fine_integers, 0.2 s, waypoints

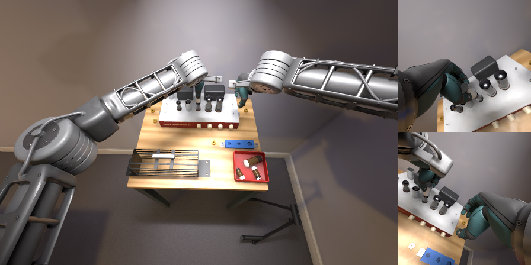R 630 -141 217, 0 0 -100, 100 -1 0, 39, tips 16 20 124, 24 74 126, 6 74 125, -10 40 66. L 711 13 165, 0 0 -100, -100 0 0, 23, tips 15 -28 124, 24 -66 126, 7 -66 125, -10 -41 61. Head 1 59. Camera 228 1 649, 51 1 -86, 2 -100 0
63041,-14143,21668,-22325,-22040,-3,3944,1559,1971,12407,2396,7402,12566,640,7426,12498,-988,4013,6562,71138,1294,16494,-22155,22263,-22,2330,1545,-2787,12418,2386,-6625,12564,678,-6608,12531,-994,-4141,6109,161,10308

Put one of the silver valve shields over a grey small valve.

63042,-14136,21671,-22325,-22041,-3,3957,1555,1980,12408,2392,7398,12568,666,7484,12543,-986,4013,6572,71047,1366,15386,-22154,22259,-375,865,1542,-3176,12344,2366,-6475,12536,670,-6365,12460,-993,-4149,6111,144,10294
